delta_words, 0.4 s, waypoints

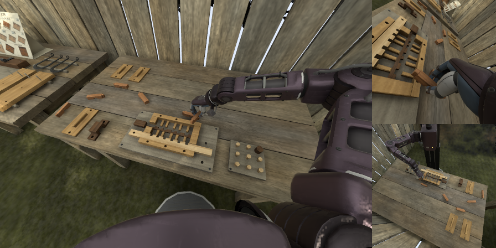R 54 438 365, 3 100 -1, -78 3 62, 12, tips 13 27 104, 20 51 105, 5 51 105, -8 35 47, -18 35 43. Base. Camera 536, 0 82 58, 100 0 0

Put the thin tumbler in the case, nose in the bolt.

R left 80 down 4 near 41 ccw 18 close 12t501508497i499497499m500496498r500499501l500500501 B500500500
